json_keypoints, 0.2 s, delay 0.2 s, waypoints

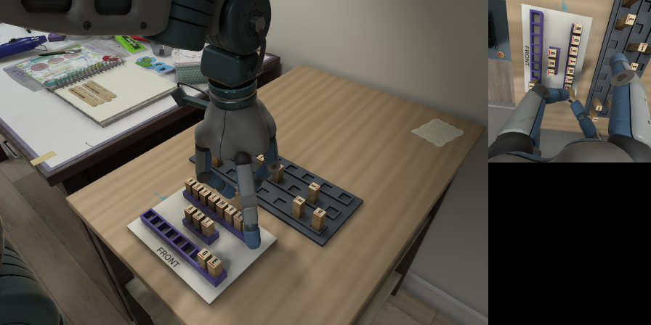R 509 -118 114, 1 0 -100, 81 -58 1, 11, tips 0 -14 156, 100 0 155, 0 15 156, -102 0 154. Base. Camera 236 -398 499, 54 53 -65, 68 -73 -3
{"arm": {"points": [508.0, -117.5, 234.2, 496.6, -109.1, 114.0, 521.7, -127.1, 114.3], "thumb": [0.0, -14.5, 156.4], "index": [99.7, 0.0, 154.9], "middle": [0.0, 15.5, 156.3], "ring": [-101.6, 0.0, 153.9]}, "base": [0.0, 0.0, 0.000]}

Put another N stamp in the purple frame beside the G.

{"arm": {"points": [427.2, -111.2, 234.2, 417.1, -110.5, 114.2, 437.1, -112.0, 114.2], "thumb": [0.0, -6.3, 152.3], "index": [97.6, 0.0, 155.9], "middle": [0.0, 2.4, 149.6], "ring": [-97.4, 0.0, 155.4]}, "base": [0.1, 0.0, 0.000]}
